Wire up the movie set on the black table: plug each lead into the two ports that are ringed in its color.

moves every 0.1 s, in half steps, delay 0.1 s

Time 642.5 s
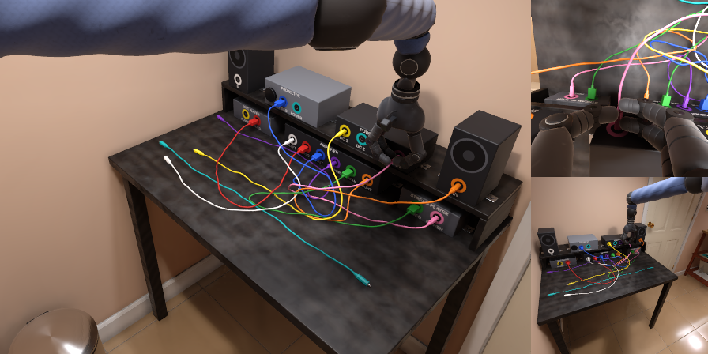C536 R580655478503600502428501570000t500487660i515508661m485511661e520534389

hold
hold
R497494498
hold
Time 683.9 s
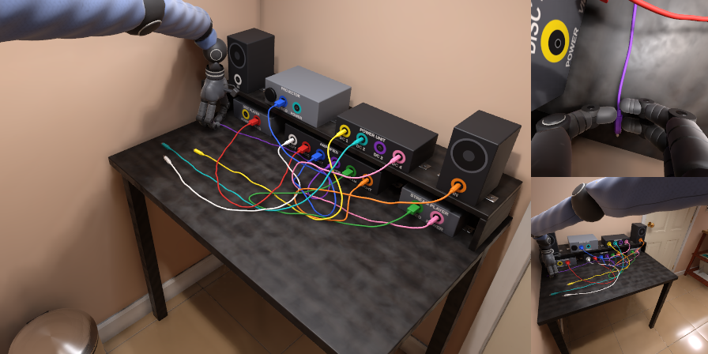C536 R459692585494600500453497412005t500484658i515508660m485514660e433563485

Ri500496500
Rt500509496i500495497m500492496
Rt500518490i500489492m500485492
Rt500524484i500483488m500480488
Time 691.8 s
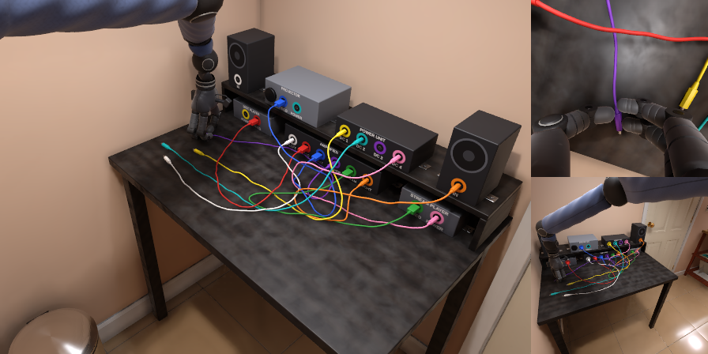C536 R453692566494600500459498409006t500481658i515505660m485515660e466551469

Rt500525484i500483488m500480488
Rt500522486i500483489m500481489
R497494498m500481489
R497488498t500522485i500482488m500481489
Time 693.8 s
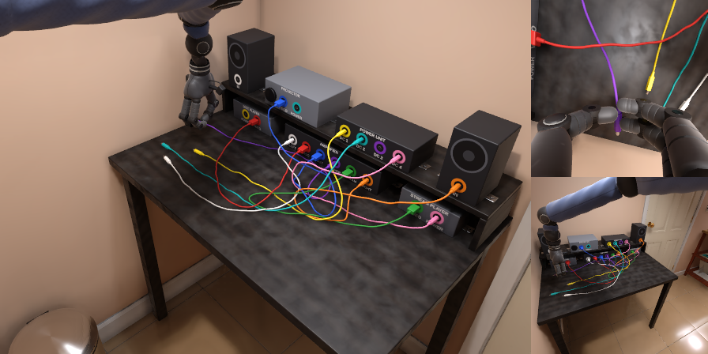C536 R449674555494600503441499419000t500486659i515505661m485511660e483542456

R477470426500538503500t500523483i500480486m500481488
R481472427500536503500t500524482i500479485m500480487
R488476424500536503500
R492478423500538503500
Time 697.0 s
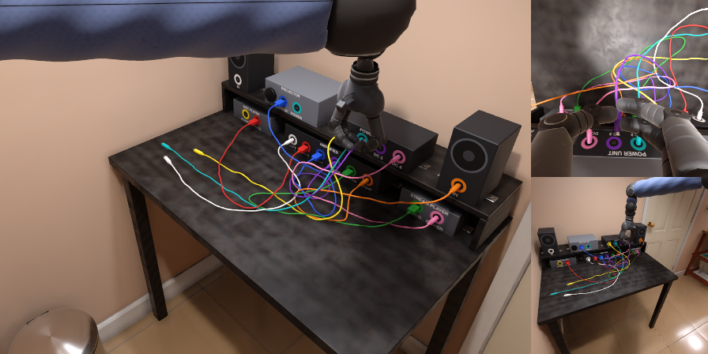C536 R559646478501600502434499575000t500486660i515504661m485511661e523530376

R525542520
R507530508
R498516499
R497506498t500524482i500481487m500480487
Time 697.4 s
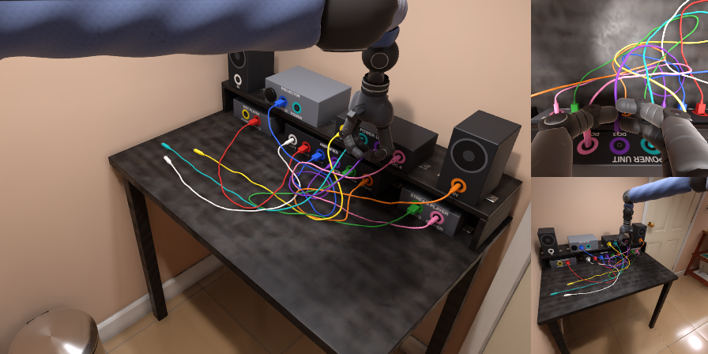C536 R563653481501600502435500576000t500486660i515504660m485511661e522532383

R497502500t500521485i500483489m500482489
R497500500t500519487i500485491m500484491
hold
hold
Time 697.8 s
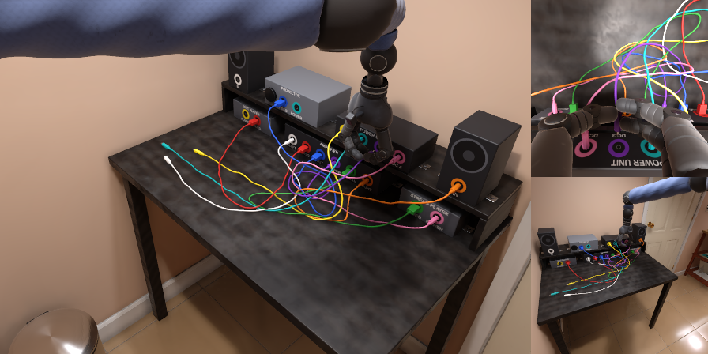C536 R563655481502600502435500576000t500486660i515504660m485511661e521532384

hold
R503494502500502500500
R508494509
R510496513
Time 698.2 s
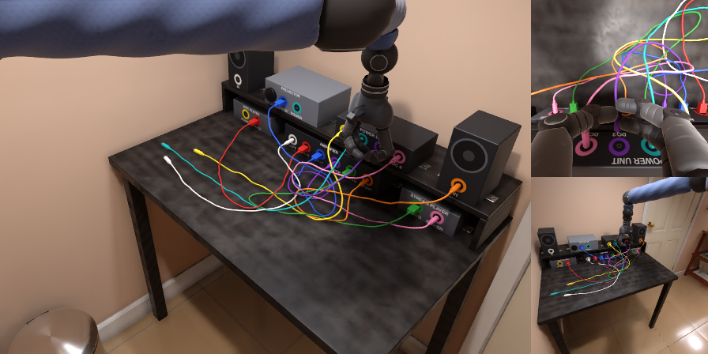C536 R564654483502600502436500577000t500486660i515504660m485511661e521533385

R513496513
R511496511501502498500
R510496510
R506498505
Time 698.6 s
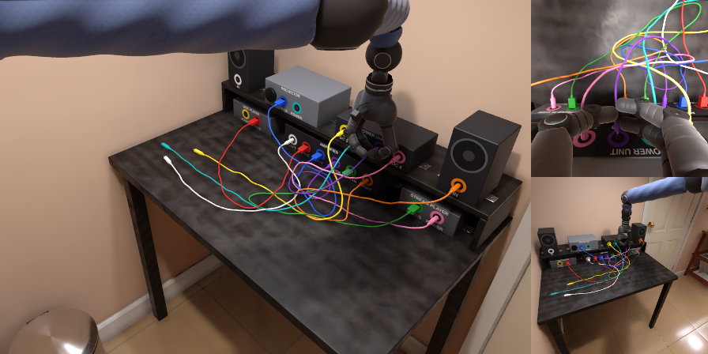C536 R567654485502600502436500577000t500486660i515504660m485511661e520534388

R503500502
R500500500
R500500500
hold
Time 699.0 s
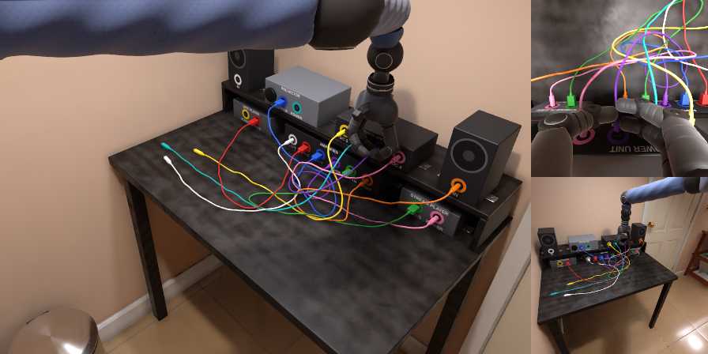C536 R568655487502600502436500577000t500486660i515504660m485511661e520534391

R500498497
R500498497
R500498500
R502496501
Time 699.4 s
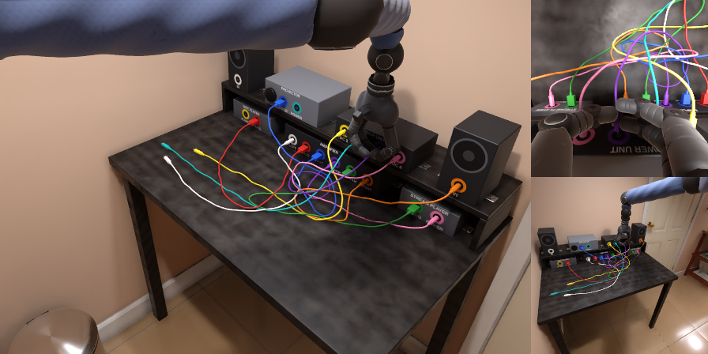C536 R568656487502600502436500577000t500486660i515504661m485511661e520535391

R503494502t500521485i500483489m500482489
R503494502t500523483i500482487m500480488
Rt500526481i500480486m500478486
hold
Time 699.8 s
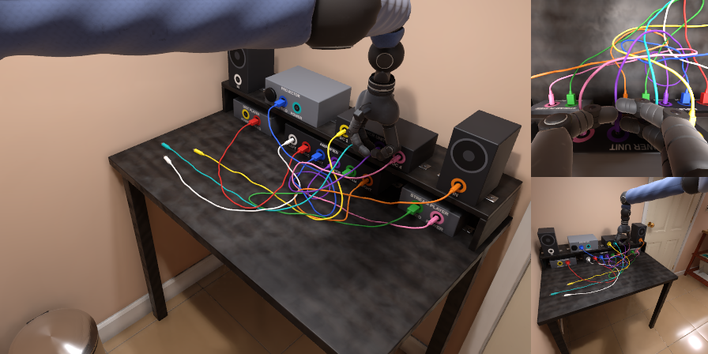C536 R569655487502600502436500577000t500486660i515504661m485511661e519535392

hold
R502496501
R505496504
R506496505
R508496506
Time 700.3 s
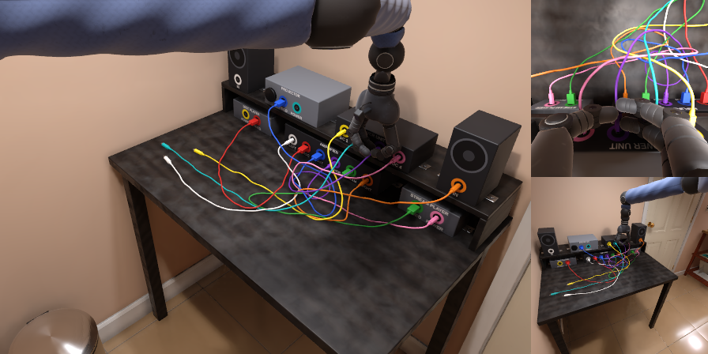C536 R569655488502600502436500577000t500486660i515504661m485511661e519535393

R511496509
R513496510
R514496511
R517496514
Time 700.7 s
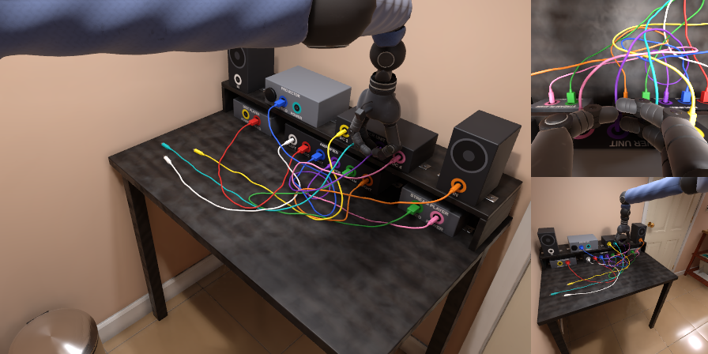C536 R570655488502600502436500577000t500486660i515504661m485511661e519536394

R517496514
hold
R500500500500500500500
hold
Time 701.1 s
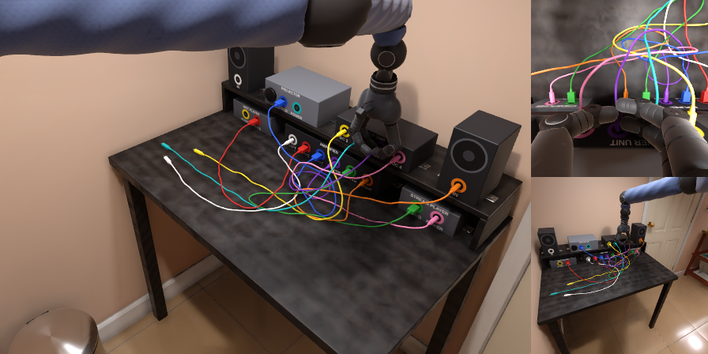C536 R570655488502600502436500577000t500486660i515504661m485512662e519536395

hold
hold
hold
hold
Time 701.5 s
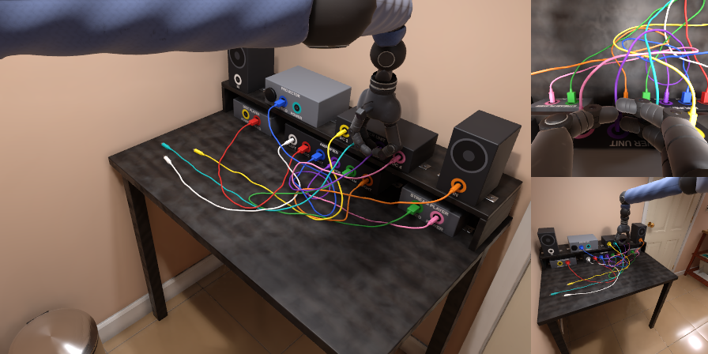C536 R570655488502600501436500577000t500486660i515504661m485511661e519536395

R497496498500500500500
hold
hold
hold
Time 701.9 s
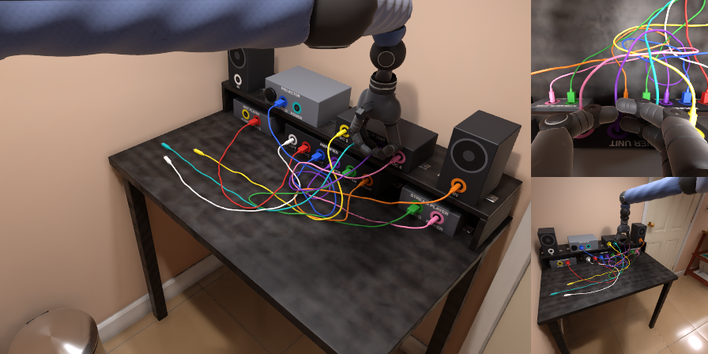C536 R570655488502600501435500576000t500486660i515504661m485511661e519535394

R497494498
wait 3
Rt500525481m500478486
Rt500517487i500489491m500486490
Rt500503495i500505497m500499496
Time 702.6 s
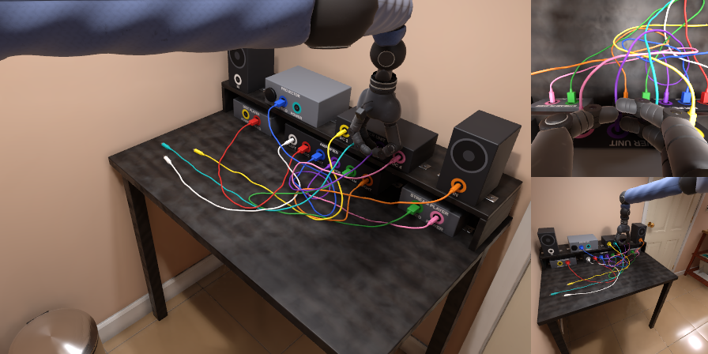C536 R570655488502600501436500576000t500486660i515504661m485511661e519535394

Rt500493498i500515499m500507498
Rt500492499i500515500m500508499
Rt500491501i500512501m500508500
Rt500497501i500504501m500504501
